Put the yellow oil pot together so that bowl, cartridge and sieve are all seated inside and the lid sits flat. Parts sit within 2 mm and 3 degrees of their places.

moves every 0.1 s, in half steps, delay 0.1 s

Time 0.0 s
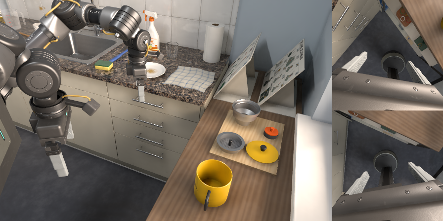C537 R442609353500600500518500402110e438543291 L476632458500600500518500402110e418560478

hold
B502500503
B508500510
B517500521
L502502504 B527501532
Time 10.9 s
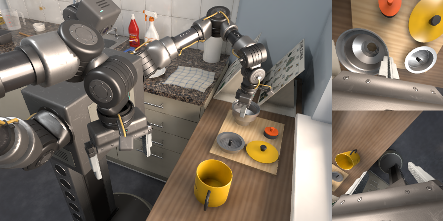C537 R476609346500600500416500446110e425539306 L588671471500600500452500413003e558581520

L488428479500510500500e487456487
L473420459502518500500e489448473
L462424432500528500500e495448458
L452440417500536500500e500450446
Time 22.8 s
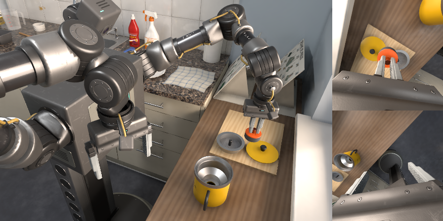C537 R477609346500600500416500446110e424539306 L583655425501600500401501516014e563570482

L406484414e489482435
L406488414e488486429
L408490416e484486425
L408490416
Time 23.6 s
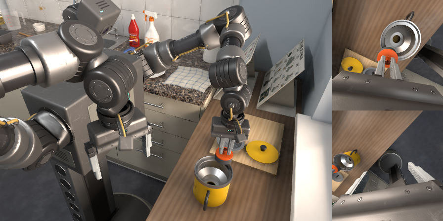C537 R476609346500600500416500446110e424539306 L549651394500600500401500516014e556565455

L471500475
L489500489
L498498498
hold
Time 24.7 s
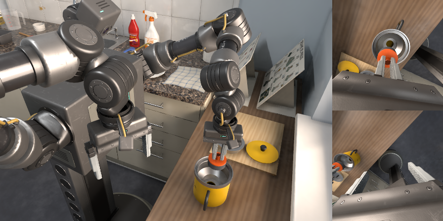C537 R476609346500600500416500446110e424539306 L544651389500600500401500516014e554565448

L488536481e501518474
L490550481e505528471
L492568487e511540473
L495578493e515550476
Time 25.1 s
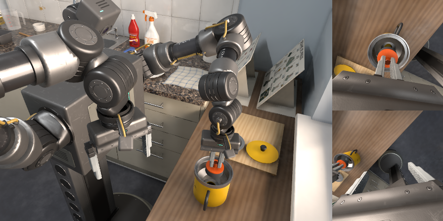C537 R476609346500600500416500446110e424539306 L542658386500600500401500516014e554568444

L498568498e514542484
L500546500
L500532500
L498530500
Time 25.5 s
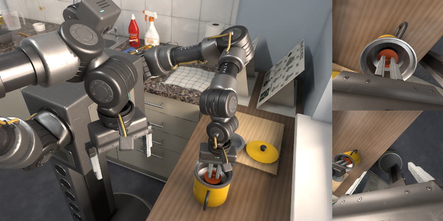C537 R477609346500600500416500446110e425539306 L542670385500600500401500516014e557576440

L500528500
L500524500
hold
hold
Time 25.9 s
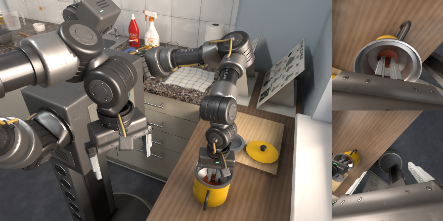C537 R476609346500600500416500446110e425539306 L541675385500600500401500516014e558580439

L500500500
hold
hold
L500500500500500500518
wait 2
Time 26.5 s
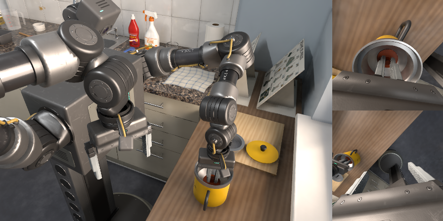C537 R476609346500600500416500446110e425539306 L541675385500600500401500516018e558580439

hold
L500488500
L500466500
L502436504
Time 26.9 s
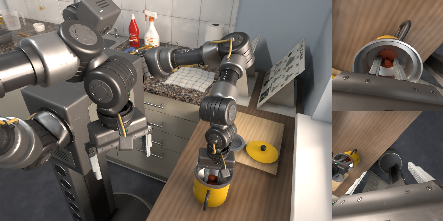C537 R476609346500600500416500446110e425539306 L541675385500600500401500516032e558580439

L503410510
L511398523e483430544
L521404542e487432562
L531434565
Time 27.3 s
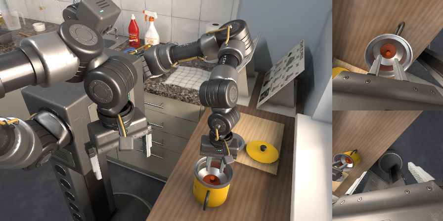C537 R476609346500600500416500446110e425539306 L542660387500600500401500516032e556570444

L544472584
L549508597
L551534599
L549548599e530530591
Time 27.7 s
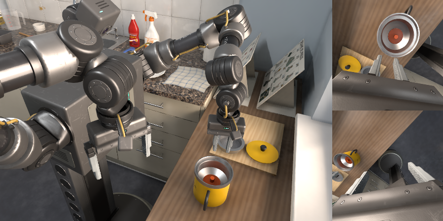C537 R476609346500600500416500446110e424539306 L550652401500600500401500516032e558565460

L549554595e526534588
L547556593e522538586
L547560591e520544584
L547562591e515544583
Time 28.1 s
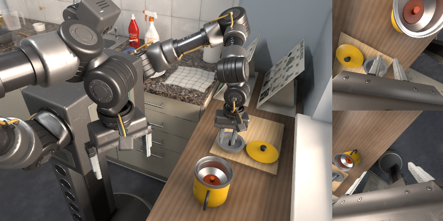C537 R476609346500600500416500446110e424539306 L559662420500600500401500516032e564572478

L546562589
L542558584
L534550571
L524534550
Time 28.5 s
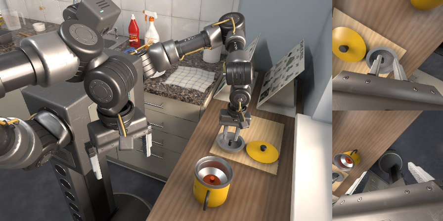C537 R476609346500600500416500446110e424539306 L568674437500600500401500516032e566581493

L513518527
L505506507
hold
hold
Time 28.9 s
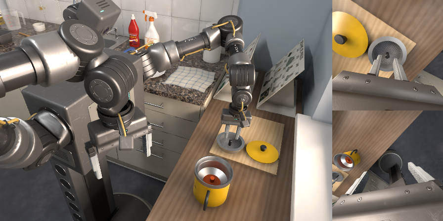C537 R476609346500600500416500446110e424539306 L571678443500600500401500516032e566585499

hold
hold
L498524500
L498546500
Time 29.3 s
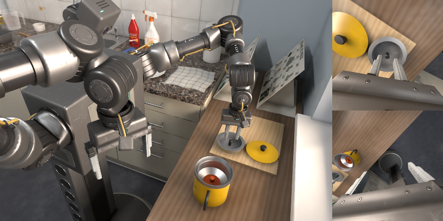C537 R476609346500600500416500446110e424539306 L571678443500600500401500516032e567585498

L498550500
L500536500
L500518500
hold
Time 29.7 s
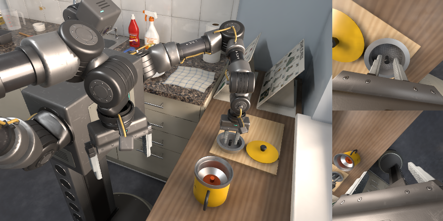C537 R477609346500600500416500446110e424539306 L571686443500600500401500516032e568590497

hold
L500498500500500500468
hold
hold
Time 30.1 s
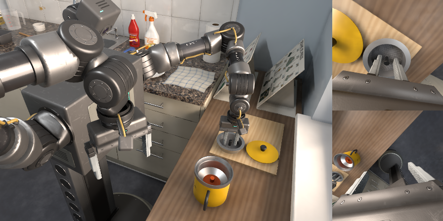C537 R476609346500600500416500446110e424539306 L571687443500600500401500516021e568590497

hold
hold
hold
L500478498e494478505
L500452496
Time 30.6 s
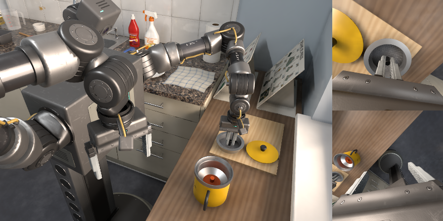C537 R476609346500600500416500446110e424539306 L571687443500600500401500516012e568590497

L496420484
L489404471
L484398449
L478406434e484434447
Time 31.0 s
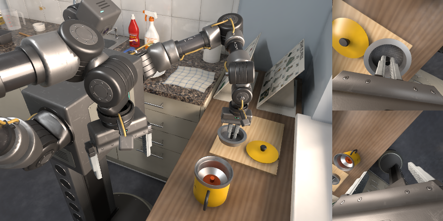C537 R476608346500600500416500446110e424539306 L570672440500600500401500516012e566582497

L477418418e486438429
L474430408e485446419
L470446399e486460409
L468460393e485472401
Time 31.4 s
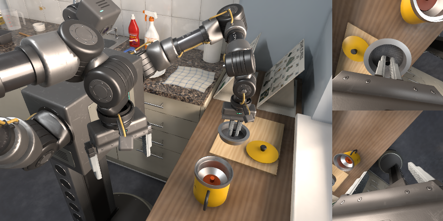C537 R476609346500600500416500446110e425539306 L565657424500600500401500516012e563571485

L465478389e486484397
L465490389e484492395
L466502391e484502395
L471508401e481506404
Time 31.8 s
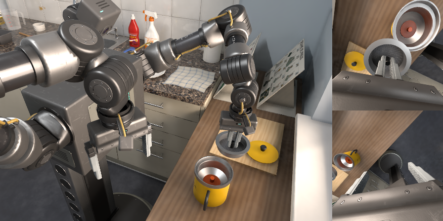C537 R476609346500600500416500446110e424539306 L559653403500600501401500516012e560566465

L477510420
L483510442
L490506467
hold
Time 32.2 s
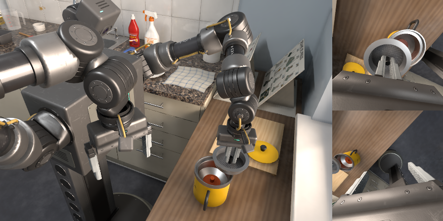C537 R476609346500600500416500446110e424539306 L554655389500600501401500516012e556568449

L500500498
hold
hold
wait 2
L490500499
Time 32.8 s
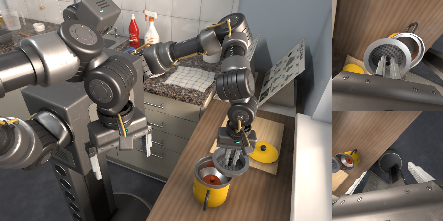C537 R476609346500600500416500446110e424539306 L554655388500600500401500516012e556568447

L479500496
L467500494
L461502492
L459504493
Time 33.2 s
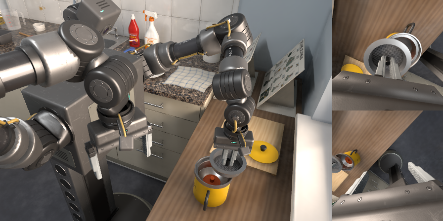C537 R476609346500600500416500446110e424539306 L551655387500600500401500516012e556568446

L461506494
L467508496
L475512497
L486516498
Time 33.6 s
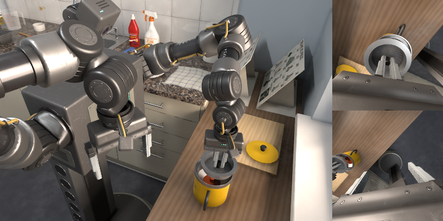C537 R476609346500600500416500446110e424539306 L544656386500600500401500516012e555569444

L492518499
L496524500
L498528500
L500532500
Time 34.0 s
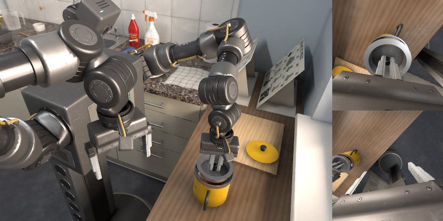C537 R476609346500600500416500446110e424539306 L541660386500600500401500516012e555571443

L500530500e505516493
L500528502e504512496
L500522502
L500514500
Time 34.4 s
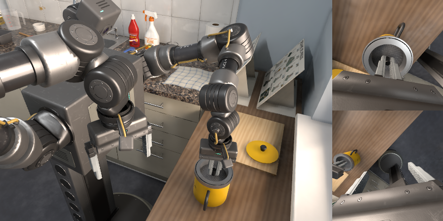C537 R476609346500600500416500446110e424539306 L541666386500600500401500516012e556574441

hold
L500502500
hold
hold
L500500500500500500520
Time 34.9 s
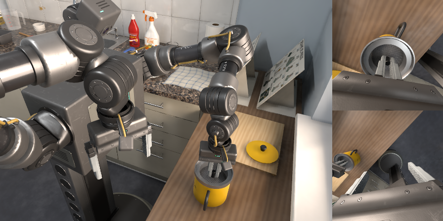C537 R476609346500600500416500446110e424539306 L541667386500600500401500516012e557576441

hold
hold
hold
hold
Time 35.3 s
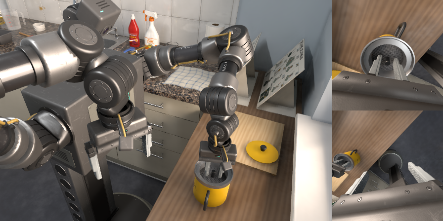C537 R476609346500600500416500446110e424539306 L541667386500600500401500516032e557576441

hold
L500488500
L500466500
L511444509500500500510
L527432521
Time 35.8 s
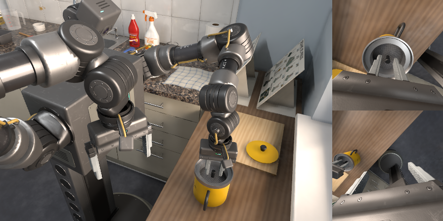C537 R476609346500600500416500446110e424539306 L542662386500600500401500516032e556572442

L549442541
L573464558
L588492570e521492576
L593514572
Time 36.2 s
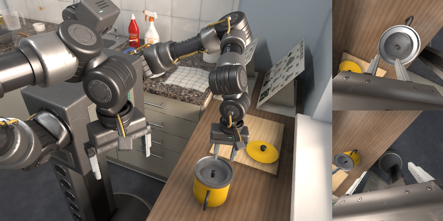C537 R476609346500600500416500446110e424539306 L552654394500600500401500516042e557568451

L593526572
L590534568
L588538569
L588542569
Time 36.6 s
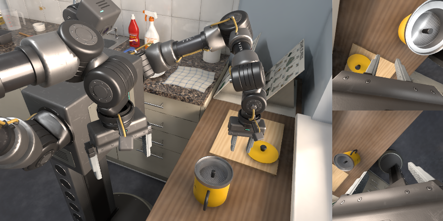C537 R476609346500600500416500446110e424539306 L572660408499600500401499516042e563573467

L588544570e518528548
L588544569e515528545
L586546567e512530539
L586546567e514536531
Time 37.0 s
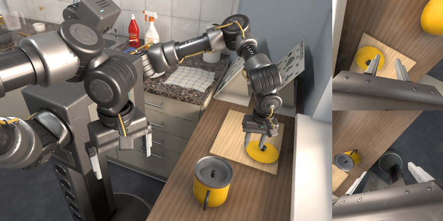C537 R476609346500600500416500446110e425539306 L586668420499600500401499516042e566577474

L581544561e511532527
L568536553e513538523
L548528537e510534519
L524514519
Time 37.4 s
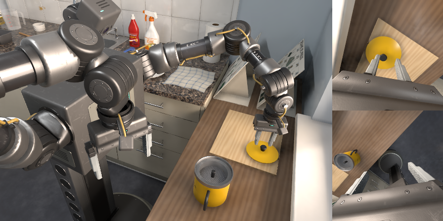C537 R477609346500600500416500446110e424539306 L602676432499600500401499516042e569586479

L507504505
hold
hold
hold
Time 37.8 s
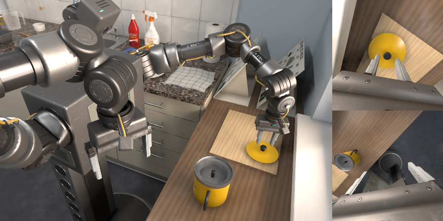C537 R476609346500600500416500446110e425539306 L603677433500600500401500516042e569586480

hold
L498520500
L496538498
L496544500
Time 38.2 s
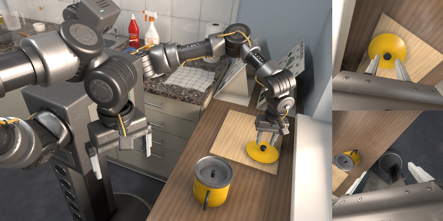C537 R476609346500600500416500446110e425539306 L602680433500600500401500516042e570588480

L500532500
L502518500
L500508500
hold
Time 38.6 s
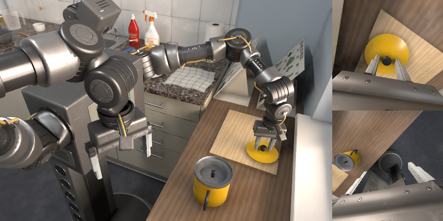C537 R477609346500600500416500446110e425539306 L603685433500600500401500516042e570591479

L498498500498500500460
L500498500498500500460
L500500500500500500460
L500500500500500500460
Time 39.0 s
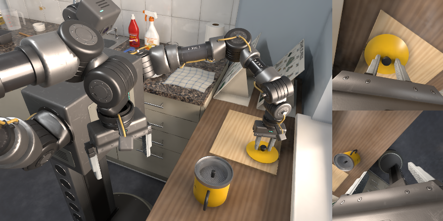C537 R476609346500600500416500446110e425539306 L602684433500600500401500516026e570591480

hold
hold
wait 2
L500474500
L498446498
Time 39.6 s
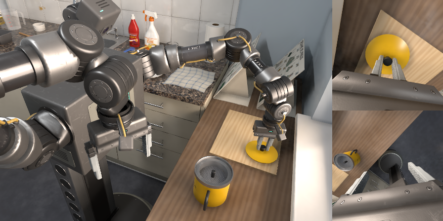C537 R476609346500600500416500446110e425539306 L602684432500600500401500516024e570591480

L486412485
L467396472
L448394454e478432480
L437404441e475432471
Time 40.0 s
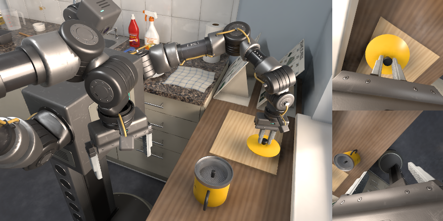C537 R477609346500600500416500446110e425539306 L599668429500600499401500516024e567580480

L426422430502500500500e471432457
L421436424e470440451
L414452419e474454447
L410466416e477468442
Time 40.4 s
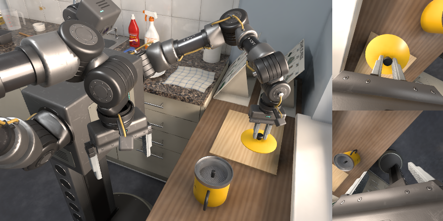C537 R476609346500600500416500446110e425539306 L587655418501600500401501516024e563571473

L406480412e474468432
L406492412e472474429
L410502416e476486426
L417506421e480498430
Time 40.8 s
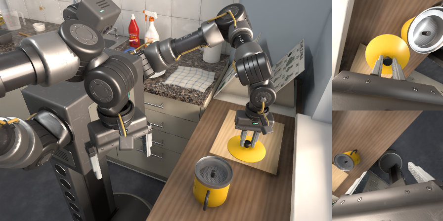C537 R476609346500600500416500446110e425539306 L570651402501600500401501516024e558565461

L433508437e485504441
L448510452e487506455
L471508473
L488502487
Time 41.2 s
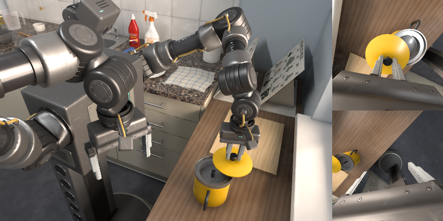C537 R476609346500600500416500446110e425539306 L556652389500600500401500516024e555565449

hold
hold
hold
L498500500
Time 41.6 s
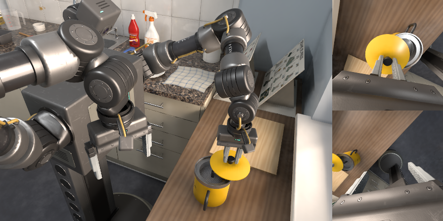C537 R476609346500600500416500446110e424539306 L554653388500600500401500516024e554565447

hold
hold
hold
L492498499
L482498498
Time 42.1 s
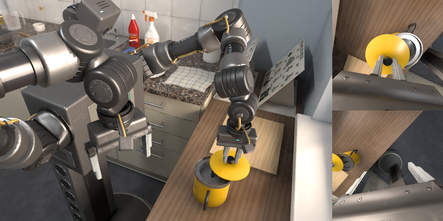C537 R476609346500600500416500446110e424539306 L554653387500600500401500516024e554565447

L467498496
L459500495
L457500493
L461502494
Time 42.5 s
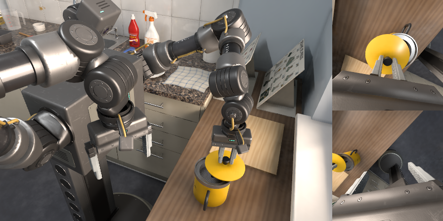C537 R476609346500600500416500446110e424539306 L549653387500600500401500516024e553565446

L469502495
L475504497
L486504498
L492508499
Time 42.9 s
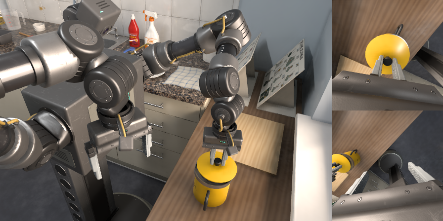C537 R476609346500600500416500446110e424539306 L543653386500600500401500516024e553565444

L496512500
L498518500
L500518500
L500516500
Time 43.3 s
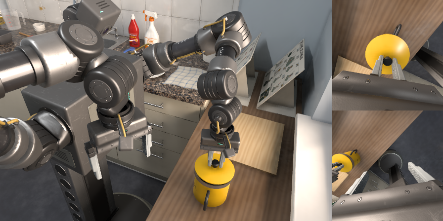C537 R476609346500600500416500446110e424539306 L541655386500600500401500516024e553566444

hold
L500504500
hold
hold
L500502500500500500518
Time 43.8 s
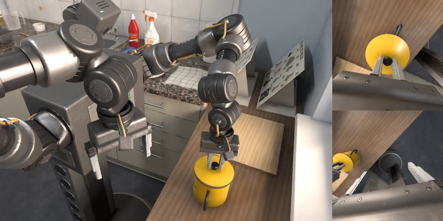C537 R476609346500600500416500446110e424539306 L541658386500600500401500516024e554568443

hold
hold
hold
L500490502
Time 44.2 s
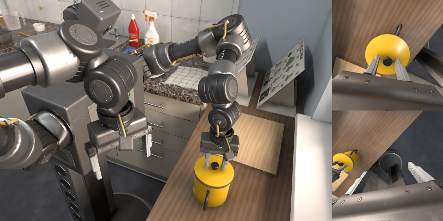C537 R476609346500600500416500446110e424539306 L541658385500600500401500516042e554568443

L500472502
L497448508500500500528e484460518
L490428521
L484420538
